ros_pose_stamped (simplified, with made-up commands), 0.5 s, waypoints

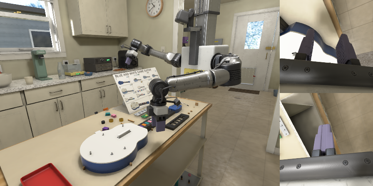R 480 -360 337, 52 2 -85, 10 -99 4, 0. L 674 321 109, 1 1 -100, 27 96 1, 44. Base. Camera 1046 817 436, -48 -84 -27, -86 50 -3
right_pose: {position: {x: 0.4803, y: -0.3600, z: 0.3367}, orientation: {x: 0.961, y: 0.054, z: 0.271, w: 0.006}}
right_gripper: {position: 0.0000}
left_pose: {position: {x: 0.6745, y: 0.3210, z: 0.1088}, orientation: {x: 0.135, y: 0.991, z: 0.004, w: 0.005}}
left_gripper: {position: 0.0444}
base: {forward: 0.0000, left: 0.0000, turn_left: 0.000}

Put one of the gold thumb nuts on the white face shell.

right_pose: {position: {x: 0.4797, y: -0.3608, z: 0.3368}, orientation: {x: 0.961, y: 0.054, z: 0.270, w: 0.007}}
left_pose: {position: {x: 0.6742, y: 0.3195, z: 0.1087}, orientation: {x: 0.135, y: 0.991, z: 0.004, w: 0.005}}
base: {forward: 0.0072, left: -0.0201, turn_left: -0.284}
